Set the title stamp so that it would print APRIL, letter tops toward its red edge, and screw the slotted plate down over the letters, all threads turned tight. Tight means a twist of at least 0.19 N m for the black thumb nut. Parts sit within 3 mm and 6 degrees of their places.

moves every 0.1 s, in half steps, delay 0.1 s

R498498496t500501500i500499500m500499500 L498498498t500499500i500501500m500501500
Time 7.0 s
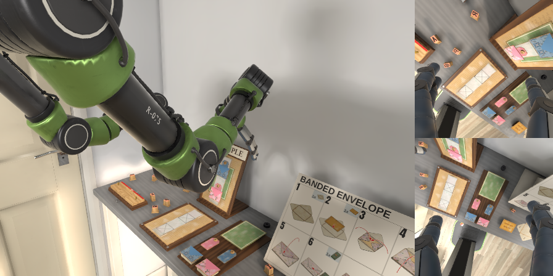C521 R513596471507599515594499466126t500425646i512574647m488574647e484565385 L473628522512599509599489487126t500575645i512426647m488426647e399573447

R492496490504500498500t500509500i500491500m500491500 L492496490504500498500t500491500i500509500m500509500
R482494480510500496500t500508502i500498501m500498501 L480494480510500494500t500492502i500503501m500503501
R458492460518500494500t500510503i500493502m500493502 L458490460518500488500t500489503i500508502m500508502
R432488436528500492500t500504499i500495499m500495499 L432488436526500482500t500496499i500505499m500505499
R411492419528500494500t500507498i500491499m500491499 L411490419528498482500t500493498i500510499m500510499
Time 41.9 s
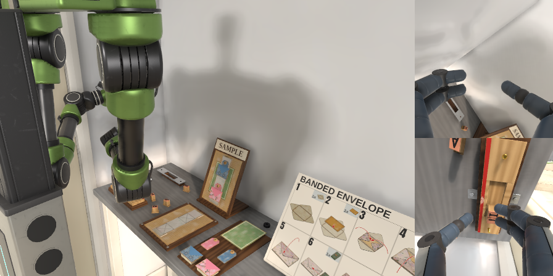C521 R416660549491598519431508428033t500475646i512524646m488525647e442611445 L410587587554535576569430483048t500533629i512468631m488468631e373614468

R592476509524576516500
R594480511520578518500
R596486509514578520500
R598490511510580520500
R600496513504580520500
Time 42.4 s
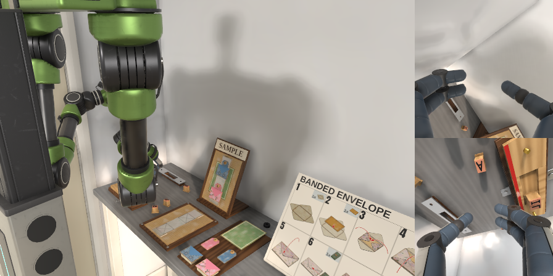C521 R437656552495593538402502480033t500474646i512524646m488525647e446612444 L410587587554535576569430483048t500533629i512468631m488468631e373614468

R600504513498580520500
R598510513492580520500
R598516513488580518500
R596522513486578514500
R592526513484576510500
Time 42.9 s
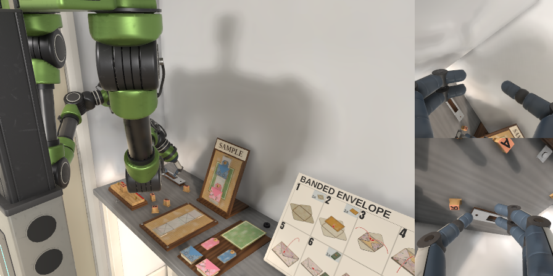C521 R460659555503594534409489540033t500474646i512524646m488525647e450607458 L410587587554535576569430483048t500533629i512468631m488468631e373614468

R586530511482574506500
R570530510484560502500
R544532504490538500500
R522526500496518500500
hold
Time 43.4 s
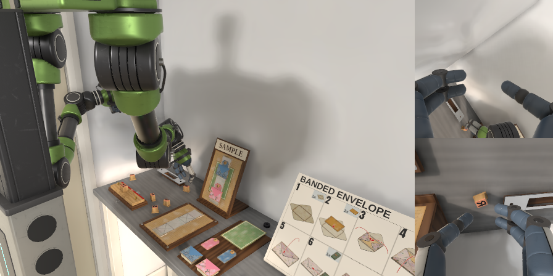C521 R473667557512597521432492573033t500474646i512524646m488525647e454597473 L410587587554535576569430483048t500533629i512468631m488468631e373614468

R502504498500502500500
hold
hold
hold
R500508498
R500518500t500501500m500499500
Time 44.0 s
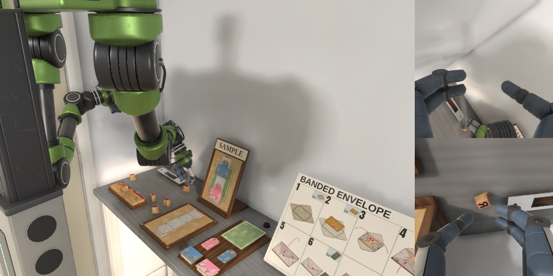C521 R474667558512597521433492574033t500474646i512524646m488525647e454597474 L410587587554535576569430483048t500533629i512468631m488468631e373614468

R500528500t500504499i500498500m500496499
R500532500t500502500m500497500
R500530498t500503499m500498499
R500524498t500500501i500499500m500499500
R500516498
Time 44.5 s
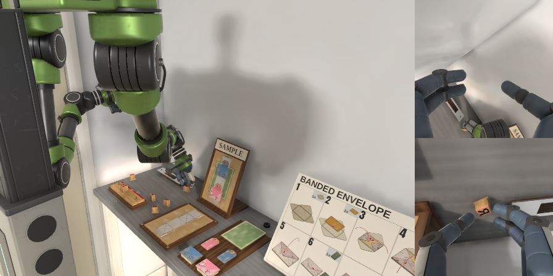C521 R474674558512597521433492574028t500477645i512523646m488522646e454595476 L410587587554535576569430483048t500533629i512468631m488468631e373614468

Rt500499500
hold
Rt500505499i500497500m500496500
Rt500505500i500496500
Ri500496500m500496500
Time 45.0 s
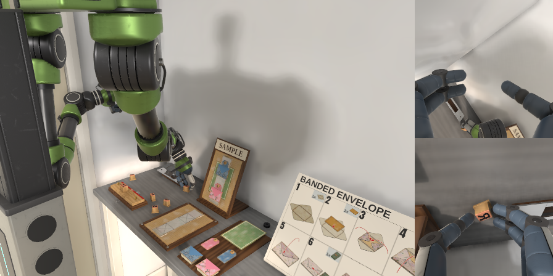C521 R474675558512597521433492574024t500479645i512521646m488520646e454594477 L410587587554535576569430483048t500533629i512468631m488468631e373614468

Rt500504500i500496500m500496500
Rt500504500i500496500m500496500
Rt500501500i500499500m500500501
Rt500502499i500498499m500499499
hold
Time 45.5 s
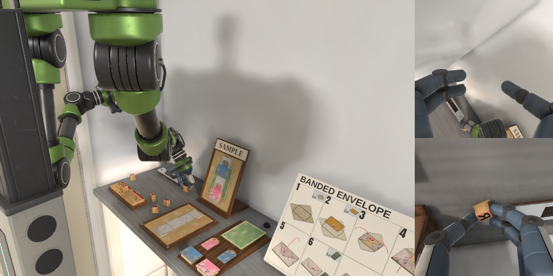C521 R474675558512597521433492574017t500483646i512518647m488516647e454594477 L410587587554535576569430483048t500533629i512468631m488468631e373614468

Rt500504499i500496499m500497499
hold
hold
hold
hold
R500484498i500495499
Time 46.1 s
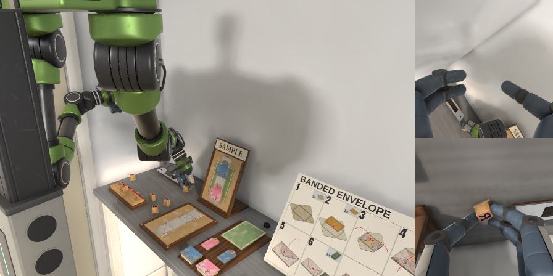C521 R474675558512597521433492574014t500484645i512518647m488513646e454594477 L410587587554535576569430483048t500533629i512468631m488468631e373614468

R498470496502504502500
R480460484514520510500
R458460470526538518500
R436468458538552528500
R424476455540562536500
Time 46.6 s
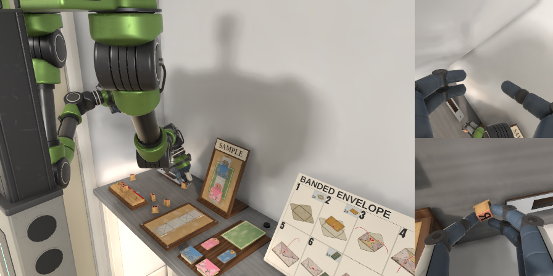C521 R469669556509595529445480581014t500484645i512518647m488513646e454602466 L410587587554535576569430483048t500533629i512468631m488468631e373614468

R418482453536568544500
R414484459530572548500
R410484463520574550500
R406484467508574552500
R404478467498574550500
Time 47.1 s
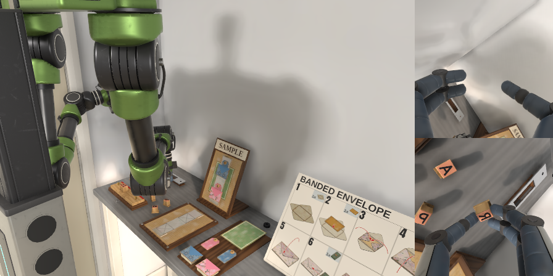C521 R450665547501587549503451587014t500484645i512518647m488513646e453611448 L410587587554535576569430483048t500533629i512468631m488468631e373614468

R404474469488576546500
R406470471476576540500
R408470477466574532500
R412478485458572520500
R418486495450568508500
